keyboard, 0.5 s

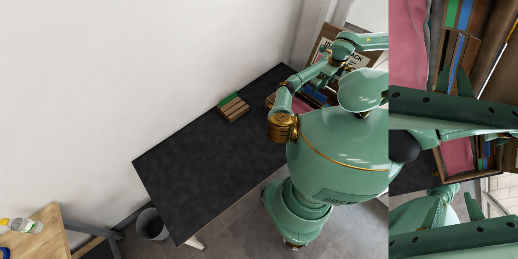R 463 810 703, 1 100 0, 82 -1 57, 44. L 551 1104 913, -1 100 0, 83 1 56, 16. Base. Camera 1203, -16 83 54, 98 19 0

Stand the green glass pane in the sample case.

L> a19 r42 w1 q3 z6
